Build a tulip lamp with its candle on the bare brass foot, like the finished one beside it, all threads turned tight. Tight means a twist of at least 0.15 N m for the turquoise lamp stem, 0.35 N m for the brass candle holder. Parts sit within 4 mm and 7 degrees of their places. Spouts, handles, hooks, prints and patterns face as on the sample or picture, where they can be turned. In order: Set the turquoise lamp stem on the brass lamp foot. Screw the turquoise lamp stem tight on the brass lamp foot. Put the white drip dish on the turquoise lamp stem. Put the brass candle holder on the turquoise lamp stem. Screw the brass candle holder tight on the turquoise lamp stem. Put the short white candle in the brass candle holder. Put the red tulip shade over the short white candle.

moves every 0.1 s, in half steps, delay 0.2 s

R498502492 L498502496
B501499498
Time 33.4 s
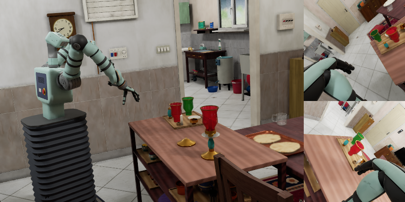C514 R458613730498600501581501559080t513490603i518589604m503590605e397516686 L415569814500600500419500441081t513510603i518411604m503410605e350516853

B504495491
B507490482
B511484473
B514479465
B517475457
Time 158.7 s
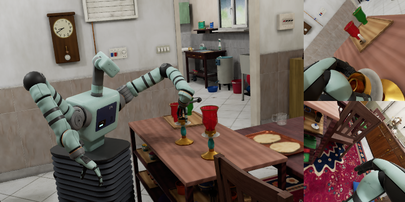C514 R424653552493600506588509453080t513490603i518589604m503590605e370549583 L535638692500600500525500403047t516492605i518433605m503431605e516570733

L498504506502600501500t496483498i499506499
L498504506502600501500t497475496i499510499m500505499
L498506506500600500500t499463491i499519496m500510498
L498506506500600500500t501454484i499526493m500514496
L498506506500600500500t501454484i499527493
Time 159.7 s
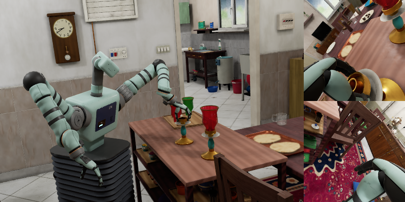C514 R424653552493600506588509453080t513490603i518589604m503590605e371549583 L535637692500600501400500509047t515491605i518432605m503431605e506568764

L500506504498594499500t496481497i500509499m500506499
L503504503498558499500t495485498i500507499m500505499
L506504502498520499500
Lt497477497i499511499m500507499
Lt499466492i499517497m500510498
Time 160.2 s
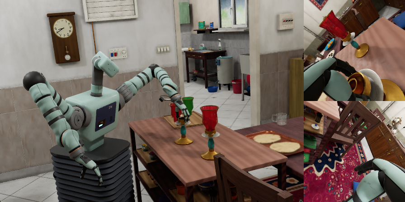C514 R424652553493600506588509453080t513490603i518589604m503590605e371550583 L534638692500600500438500578049t514493604i519432605m504431605e499576779

L502504501498500499500t500468493i499516497m500509498
L500502504498498499500t500489499i500505499m500503499
L499500508500492500500t500501500i500499500m500499500
L500498506500484500500t500502500i500498500m500498500
L498498506498474499500t499503500i500498500m500498500
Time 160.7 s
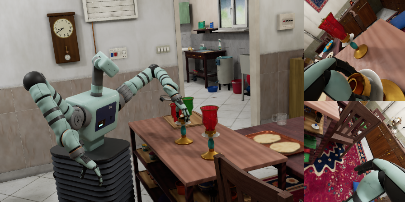C514 R424653552493600506588509453080t513490603i518589604m503590605e371550583 L534638692500600500438500579048t514493604i519433605m504431605e498576779

L498500506500454500500t499503500i500498500m500498500
L498502504500432500500t500505500i499495500m500495500e518474467
L499500502501414498500t499503500i498495500m500494500
L499500502501404498500i498495500m500496500
L498502499500400500500t499500500i499498500m500499500
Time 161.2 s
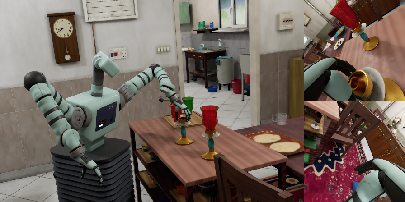C514 R424652552493600506588509453080t513490603i518589604m503590605e371549583 L534637693500600500414500552058t514497604i519427605m504427605e500574776

L500504500500400500500e532458403
L499502502501400498500t500499500i500501500
L497502503503398499500
L497502503502398501500
L497502501499400502500
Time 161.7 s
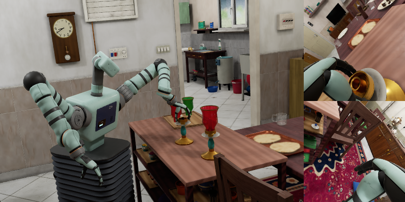C514 R424653552493600506588509453080t513490603i518589604m503590605e371549583 L535637694501600500408500461063t513498604i518423605m504423605e509565753

L497502501500400500500
L498504504502400501500
L498504504500400500500
L497502503500400500500
L497502503500402500500
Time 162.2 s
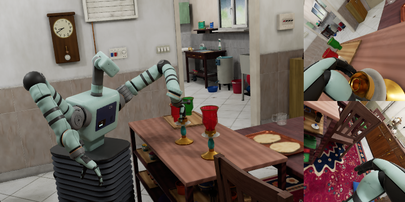C514 R424653552493600506588509453080t513490603i518589604m503590605e370549583 L534637694500600501480500402062t513498604i518423605m504423605e515566736

L497502503500402500500
L497504503500400500500
L497504503498400499500
L498502504498400499500
L498502504500400500500
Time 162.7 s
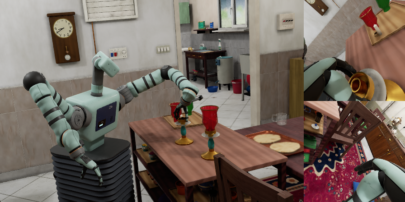C514 R424653552493600506588509453080t513490603i518589604m503590605e370549583 L534637694500600501562501422062t513498604i518423605m504423605e519576737

L497502503500400500500
L497502501498408499500
L497502501498442499500
hold
L497502501500498500500
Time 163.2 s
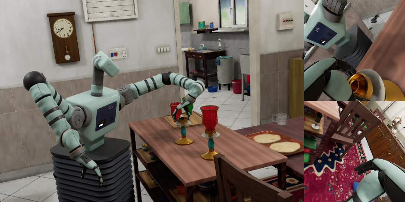C514 R424652552493600506588509453080t513490603i518589604m503590605e370549583 L534637694500600500599500513062t513498604i518423605m504423605e518586754

hold
Lt500496500i500503500m500503500
L497502501500504500500t500491500i500509500m500509500
L497504501500512500500t500495500i500503500m500501500
L497504501498536499500t501482499i500510500m500504500
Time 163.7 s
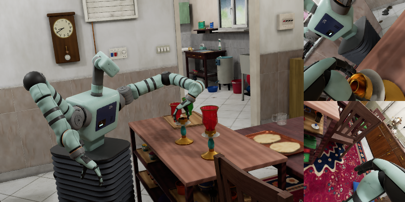C514 R424653552493600506588509453080t513490603i518589604m503590605e370549583 L534637694500600500597500522062t513498604i518424605m504423605e517587756

L497504501498562499500t502467494i500518498m500507499
L496506498500582500500t503456487i499526495m500513497e511470437
L496506498502594501500m500511498
L496504500501600498500t502454483i499528492m500515497
L493504501500600500500
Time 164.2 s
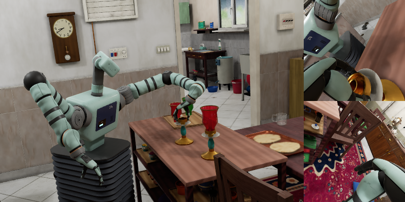C514 R425652553493600506588509453080t513490603i518589604m503590605e370549583 L534637694500600499598500480048t515492604i518433605m503430605e519584747

L495504502502600501500t499457485i500526493m501514497
L497506503502600501500t498462489i501522495m501511498
L498506504500600500500t497470493i501517497m502509499
L498504506502600501500t496477496i501511498m501505499
L500504506502600501500t495483498i500507499m501504500
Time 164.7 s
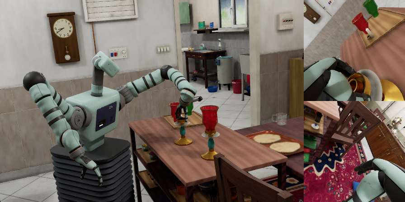C514 R424653552493600506588509453080t513490603i518589604m503590605e370549583 L534637693500600500542500409047t516492605i517433605m503431605e518573736

L500506506500598500500t496486499i500504500m500502500
L500506506500598500500t499485499
L500506506500600500500t501476497i500508499m500505499
L500506504500600500500t503463492i499516497m501509498
L502506505501600498500t505452483i499524493m501514496
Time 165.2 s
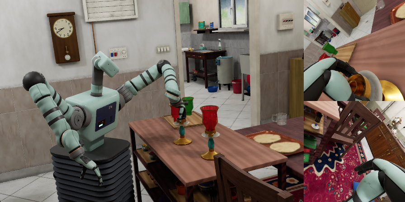C514 R424653552493600506588509453080t513490603i518589604m503590605e370549583 L534637693500600500460500408049t512494604i518434605m503431605e514565740

L504504502501600498500i499525493m501515496
L503504499500600500500t506453483m501516496
L501504498500600500500t506457485i499524493
L499504497498600499500t506463489i499520495m501514497
L499504497498600499500t505470493i499515497m501511498
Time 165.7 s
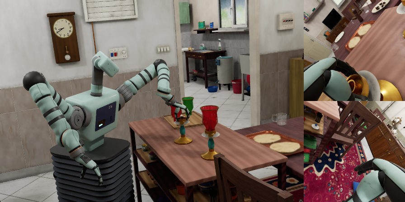C514 R424652553493600506588509453080t513490603i518589604m503590605e371550583 L534638694500600501401500488046t511490604i518434605m503430605e508567760

L498506499498592499500t505479497i500510499m501508499
L498504499498558499500t505485498i500507499m501507499
Lt504487499i500505500m501505500
L498504495t502488499i500504500
Lt502482498i499508499m501506499
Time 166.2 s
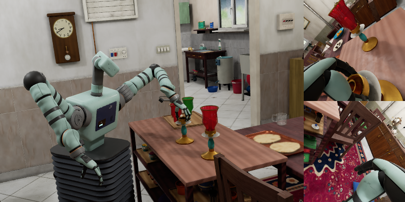C514 R424652553493600506588509453080t513490603i518589604m503590605e371550583 L534638694500600500422500563047t513492604i518433605m503430605e499576778

Lt503470494i499515497m501510498
L498504499t502480498i500510499m501507499
L499502502500496500500t500497500i500501500m500501500
L500502504500490500500t500501500i500498500m500499500
L501500507500482500500t500502500i500498500m500498500
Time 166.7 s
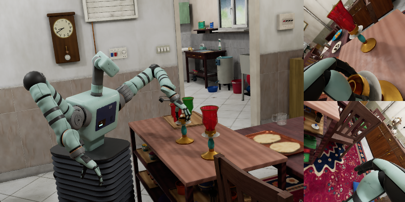C514 R424652553493600506588509453080t513490603i518589604m503590605e371549583 L534638694500600500423500564047t513492604i517434605m503431605e499576778

L502500510500468500500t500502500i500497500m500497500
L502500510500448500500t500503500i500497500m500497500e513478473
L501500507500428500500t499505500i500492500m500494500e525466452
L500502504501412498500t499504500i499492500m500496500
L500502504501404498500t499502500i499493500m501498500
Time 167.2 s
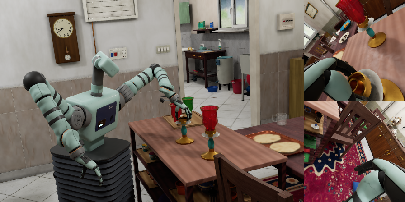C514 R424652552493600506588509453080t513490603i518589604m503590605e370549583 L535637695500600500409500541054t514495604i518429605m503427605e500574776

L499502502501402498500i500499500e533462407
L499502502502400501500
L499500502502400501500
L497502501500402500500t500499500i500501500
L497504503500402500500i500501500
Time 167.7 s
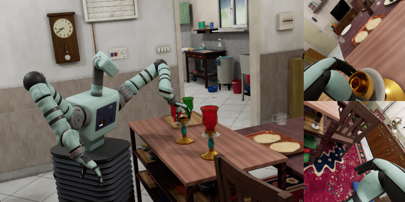C514 R424653552493600506588509453080t513490603i518589604m503590605e371549583 L536637696500600500407500463063t513498605i517422606m503423605e510566754

L498502504500402500500
L498502504500402500500
L497502503500402500500
L497502503500402500500
L497502503500402500500
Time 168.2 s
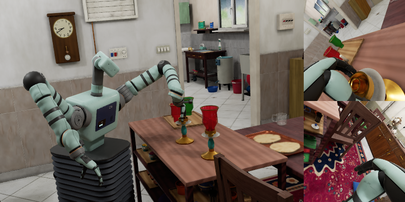C514 R424653552493600506588509453080t513490603i518589604m503590605e370549583 L536637697500600500476500403062t513498604i518423605m504424605e515567739

L498504504500402500500
L499504502500402500500
L497504501500402500500
L497502503500402500500
L497502503498402499500
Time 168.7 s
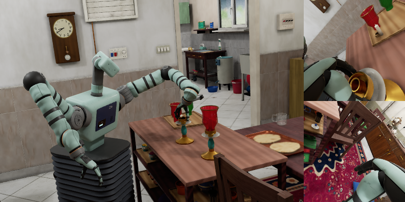C514 R424653552493600506588509453080t513490603i518589604m503590605e370549583 L535637696500600500572500431062t513498604i518423605m504424605e519577740

L497502503498418499500
L497502503500456500500
hold
hold
hold
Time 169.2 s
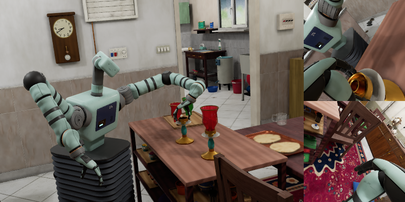C514 R424652553493600506588509453080t513490603i518589604m503590605e370549583 L535637697500600500600500500062t513498604i518423605m504424605e518586753

hold
L497502501500504500500t500495500i500504500m500504500
L497502501500512500500t500490500i500509500m500510500
L497504501500538500500t500496500i500502500m500501500
L497506501500566500500t500483499i500508500m500503499
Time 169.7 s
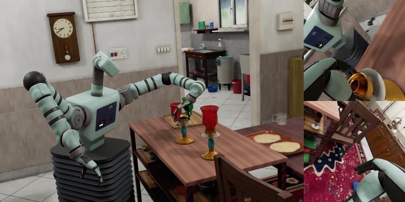C514 R424652552493600506588509453080t513490603i518589604m503590605e370549583 L535637696500600500600500499061t513497604i518424606m504424605e518586752

L497504501500586500500t501467494i499516498m500506498
L497504501500598500500t502456487i499525495m500512497
L496504500500602500500t502458488
L493502501500604500500t502455484i500529492m500517497
L495502502502606501500
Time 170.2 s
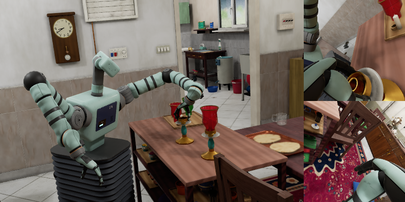C514 R425653552493600506588510453080t513490603i518589604m503590605e370549583 L536638697500600500580500440049t515492604i517431606m503429605e519579742

L497504503503604499500
L497504503500604500500t500458486i500526494m501514497
L497504503502606501500t499463490i500521496m501511498
L497504503502604501500t498469493i499517497m500509498
L497504503500604500500t497474495i499513498m500507499
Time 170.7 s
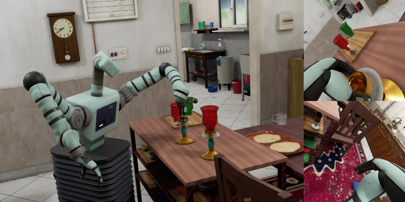C514 R424653552493600506588509453080t513490603i518589604m503590605e370549583 L536638696500600499494499400049t516492605i518431605m503431605e516569739

L497504503500604500500t496478497i499511499m500506499
L496504505500604500500t496480497i500511499
L496504505500604500500t497475496i500515498m500509499
L496504505500604500500t498465491i500521496m500512498
L498504504500604500500t500457486i499527494m500515497
